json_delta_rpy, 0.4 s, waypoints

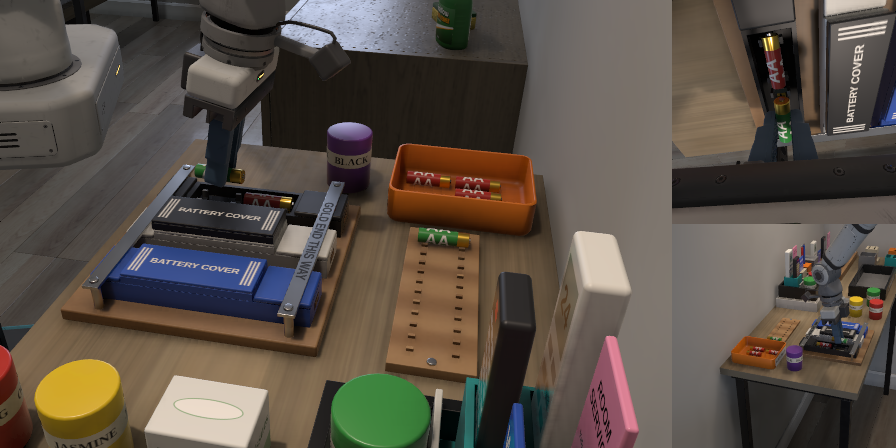R 331 -324 64, -19 7 -98, -39 -92 1, 13. Camera 350 -929 376, 14 83 -53, 99 -15 2

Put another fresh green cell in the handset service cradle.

{"arm": {"position": {"x": -2.8, "y": 1.2, "z": -6.1}, "rotation": {"roll": 0.9, "pitch": 0.3, "yaw": 3.2}, "grip": 0.00}}
